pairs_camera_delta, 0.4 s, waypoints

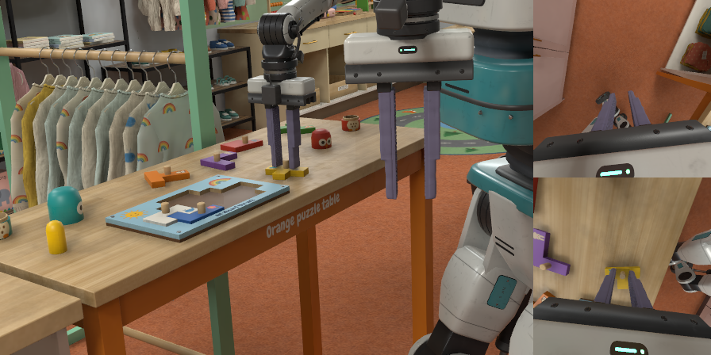R 38 -33 1559, 7 96 28, 83 10 -55, 29. L 158 9 858, 7 96 28, -98 1 21, 29. Camera 430, -7 -96 -28

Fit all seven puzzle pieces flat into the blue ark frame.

R: position x=+0 y=+2 z=+1 rotation rx=+0.0 ry=+0.0 rz=+0.1 grip=-29 | L: rotation rx=+0.0 ry=-0.1 rz=+0.0
